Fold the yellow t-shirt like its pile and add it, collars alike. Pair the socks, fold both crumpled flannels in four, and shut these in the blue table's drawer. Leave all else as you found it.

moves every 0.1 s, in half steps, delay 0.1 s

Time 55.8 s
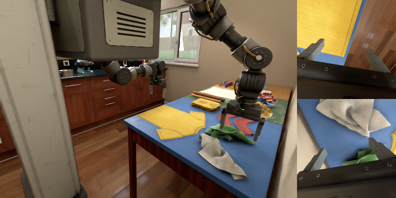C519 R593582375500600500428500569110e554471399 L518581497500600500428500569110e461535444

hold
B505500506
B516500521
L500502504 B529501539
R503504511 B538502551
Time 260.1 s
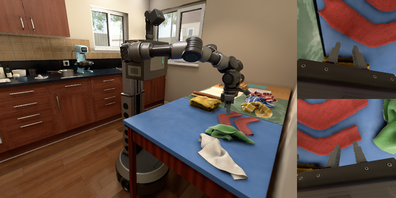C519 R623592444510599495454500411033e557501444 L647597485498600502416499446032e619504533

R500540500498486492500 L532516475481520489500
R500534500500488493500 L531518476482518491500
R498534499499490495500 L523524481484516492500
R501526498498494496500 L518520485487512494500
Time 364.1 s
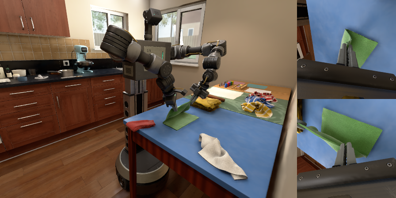C519 R544587442537588530472541413004e471496394 L575587474459588524561546436003e623497511

R519528481505528519500 L519528481515500514500
R519532481504528516500 L518530483513500513500
R518534483503528518500 L518532483513500513500
R518538483501528517500 L518534483512500512500
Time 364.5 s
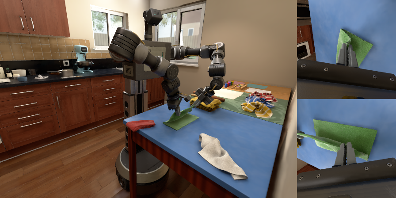C519 R548593439531591527452539422004e478498396 L578593470451581532556558441003e617503504

R518540483501526517500 L518538483512500512500
R517540484500524516500 L517538484510500511500
R513538487499520513500 L513534487508500507500
R512532488497514510500 L511528490504500505500
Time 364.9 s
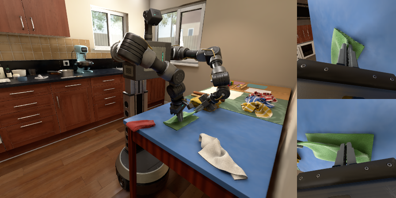C519 R551601436525594523436534431004e486502398 L582600467445575537552565445003e608510496

R510526492498508508500 L509522494502500504500
R506516494497506505500 L505518496
R504508498 L502510497502500501500
R500504500
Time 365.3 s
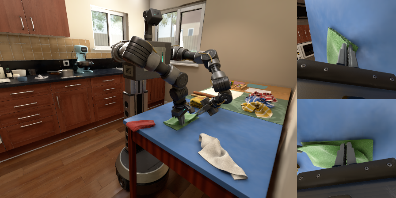C519 R553605434522595520432530433004e489504399 L583604466444574538551567446003e604514494

hold
hold
hold
R501500498498500503500
R501500498496500507500
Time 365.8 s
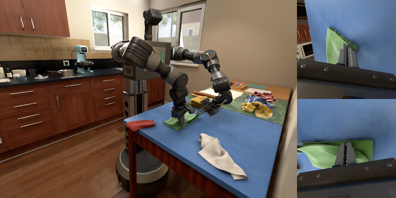C519 R552605434522595520432530433004e490505399 L583604466444574538551567446003e603514493

R503502499492500509500
R503504499491502511500
R504504498490502513500e541482520
R502502497487500513500
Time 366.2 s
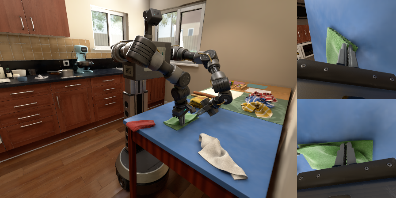C519 R553606434517597516430523432004e496503402 L583604466444574538551567446003e603514493

R502500497488500512500
R500502500493500508500
hold
hold
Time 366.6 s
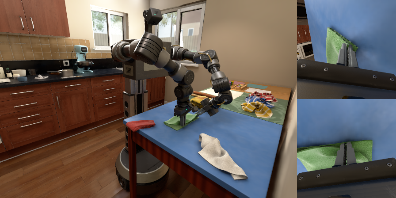C519 R553606434510599510429514431004e501501405 L583604466444573538551567446003e603514493

hold
R498500499500500500540
R498500496500500500540
R494500494500500500540
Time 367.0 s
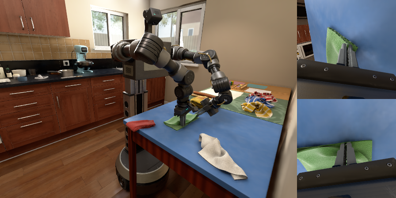C519 R553606433510599510429514431011e500501405 L583604466444574538551567446003e603514493

R492500493500500500530
R491500492
R492500490
R492500490
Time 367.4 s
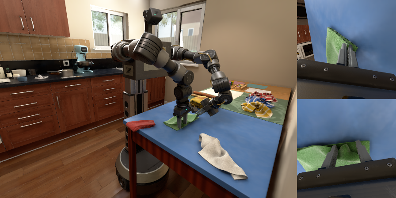C519 R552606432510599510429515431048e499501404 L583604466444574538551567446003e603514493

R492500490497498501500
R492500493
R494500494
R494500494
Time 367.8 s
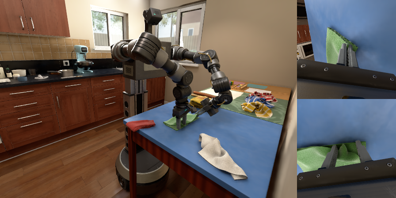C519 R550606430510599509430514430048e498500403 L583604466444574538551567446003e603514493

hold
hold
hold
R501498503500502500490
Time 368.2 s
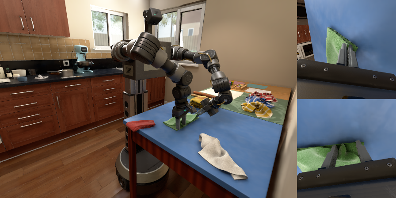C519 R549606430510599509430514430048e497500403 L583604466444574538551567446003e603514493

R502498504500502500490
R504498505499500502490
R505498508499500502462
R505498508498500503500
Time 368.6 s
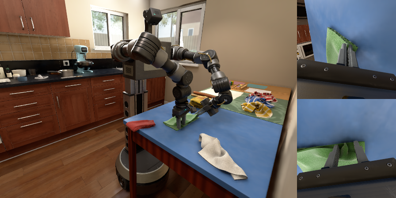C519 R550606430509599509429513431038e498500404 L583604466444574538551567446003e603514493

R505498508
R503498507
R501500505497500501500
R501500503
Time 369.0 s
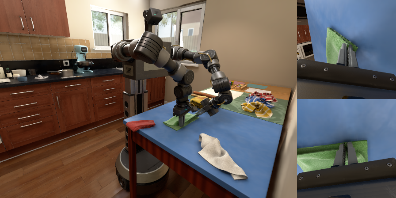C519 R551605432508599508429511431004e500500405 L583604466444573538551567446003e603514493

hold
hold
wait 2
R499494502
R499486502
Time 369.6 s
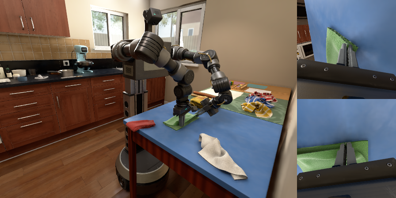C519 R551605432508599507429511430004e501500405 L583604466444574538551567446003e603514493

R501478503501500503500
R500474504500500504500
R500474507492500509500
R500476507486500515500
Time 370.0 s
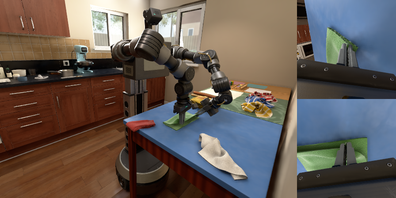C519 R551601433506600506429508430004e502496406 L583604466444574538551567446003e603514493

R501478505481500519500
R501480505481500519500
R501482505482500517500
R501488505486500515500
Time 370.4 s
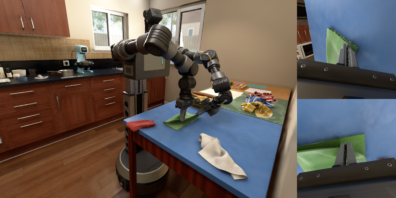C519 R551597434494600494429491430004e512491414 L583604466444573538551567446003e603514493

R500492504490500513500
R501496503492500509500
hold
hold
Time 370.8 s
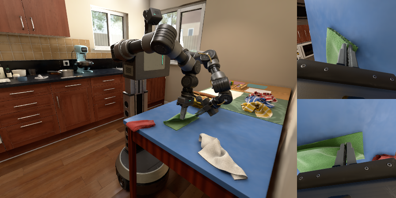C519 R551596434487599489430483431004e517490419 L583604466444574538551567446003e603514493

hold
R500500500500500500540
R500498500500500500540
R500498500500500500540
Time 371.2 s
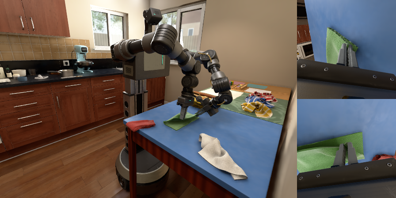C519 R551596434487599489430483431023e517490419 L583604466444574538551567446003e603514493

R500500500500500500537
hold
hold
hold
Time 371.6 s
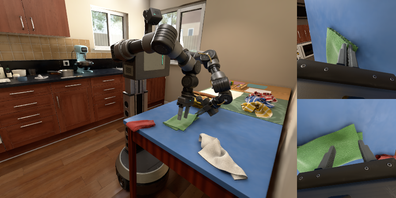C519 R551596434487599489430483431060e517490419 L583604466444574538551567446003e603514493

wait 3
R501502494502500497464
R505508484506500494500
R507516476511500490500
R508524472513500487500
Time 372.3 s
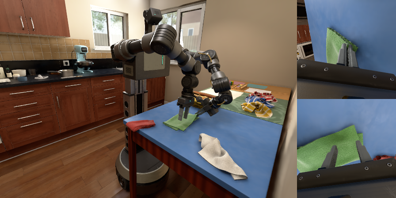C519 R552597433490599491429487431034e514492416 L583604466444574538551567446003e603514493

R507528476514500485500
R506530483511500486500
R505530489e483520485
R502528492502500497500
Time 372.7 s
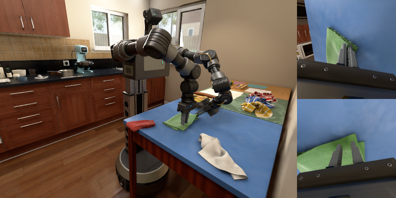C519 R553602428499600499429499430024e508497410 L583604466444574538551567446003e603514493

R502522497
R501516498
R498510499
hold
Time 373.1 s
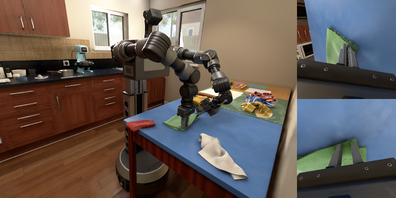C519 R554606427500600500429499430024e509499410 L583604466444574538551567446003e603514493

hold
hold
hold
R500502500500500500497
R500504500500500500509
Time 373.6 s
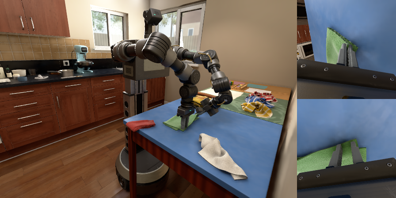C519 R554607427500600500429499430024e508499410 L583604466444574538551567446003e603514493

R500506500
hold
R500504500
hold
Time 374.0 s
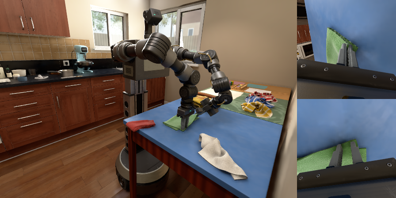C519 R554607427500600500429499430023e509500410 L583604466444574538551567446003e603514493

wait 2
R500502500500500500490
R500504500500500500490
R500504500500500500490
R500504500500500500494
